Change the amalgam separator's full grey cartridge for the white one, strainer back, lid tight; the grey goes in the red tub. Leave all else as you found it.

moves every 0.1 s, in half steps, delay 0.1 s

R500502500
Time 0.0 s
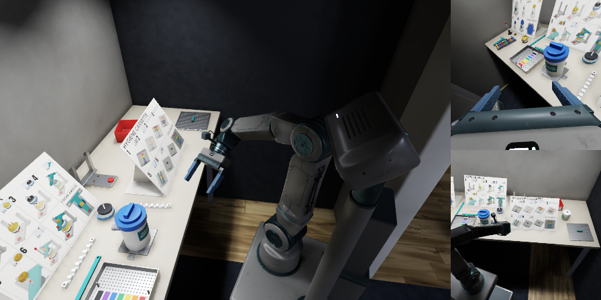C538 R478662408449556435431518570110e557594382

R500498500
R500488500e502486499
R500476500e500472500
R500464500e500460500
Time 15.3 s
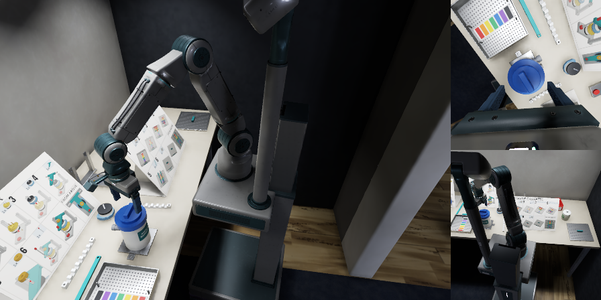C538 R422674395500600500416500554090e475565443

R499548498
R501542497500502500500e489510479
R499528498e498506482
hold
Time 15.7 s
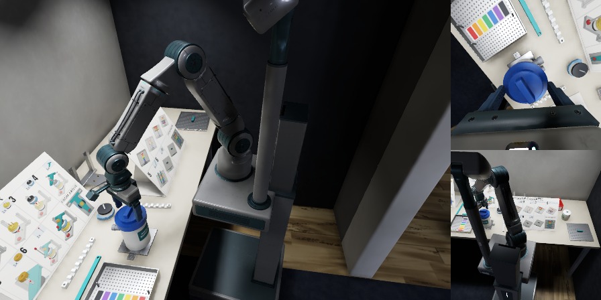C538 R421682395500600500417500556090e472567440

hold
R501500502500500500460
R500502500500500500460
R502502499500500500460
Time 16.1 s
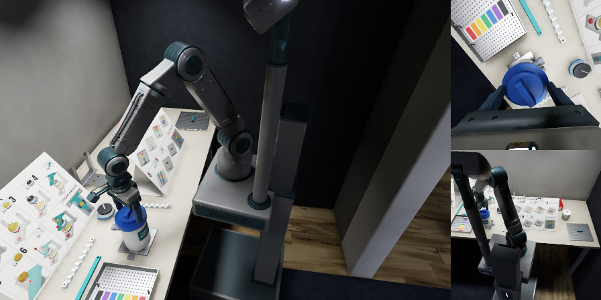C538 R421683395500600500417500556082e472567439

R500502500500500500490
R500502500500500500490
R500502500500500500490
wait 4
R500502500501486502500
R500502500501470502500
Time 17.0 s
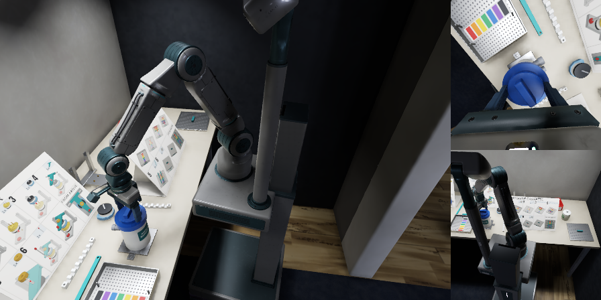C538 R422683395500600500417501555075e472567439

R500502500501450502500
R500502500501430502500
R500502500501410502500
R498502501501398502500
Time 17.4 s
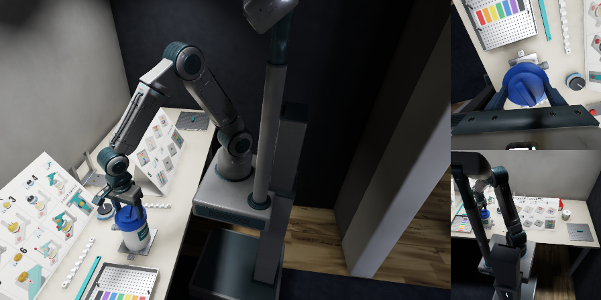C538 R422683395501600500403501525075e471567440

R498502501501394502500
R498502501501392502500e483502525
R498502501501392502500
R498502501499390503500
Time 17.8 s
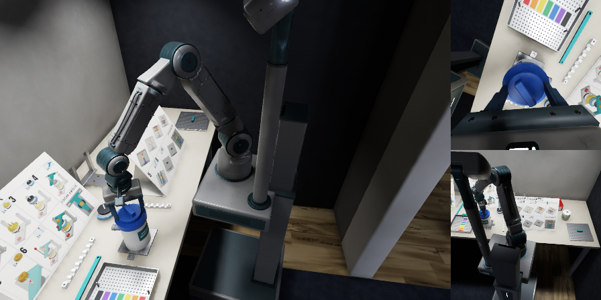C538 R422683395501600500412501452075e467568444

R497502499499390503500
R497502499499392503500
R497502499498392501500e478508529
R497502499500390500500
